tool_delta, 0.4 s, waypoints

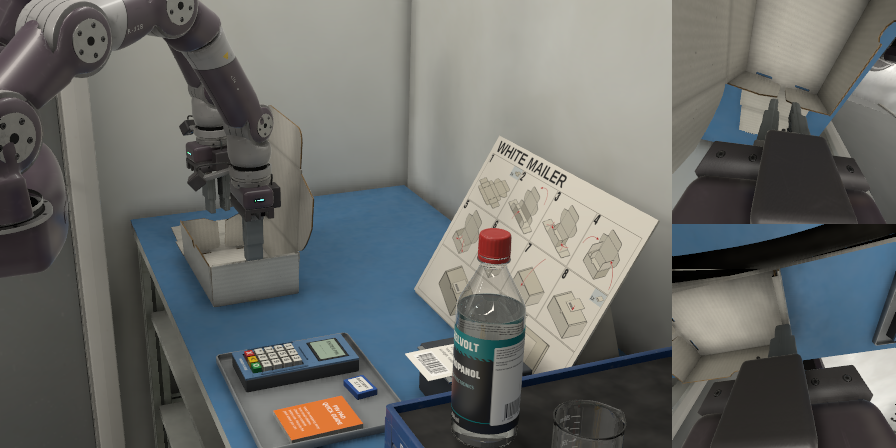R -142 627 1470, 0 100 -1, 35 -1 -94, 0. L -226 620 1682, 1 100 -1, -87 0 -49, 18. Base. Camera 1494, 0 37 93, 100 1 0

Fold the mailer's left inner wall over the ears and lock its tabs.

R500501512499500500500 L448500501497505424500 B500500500
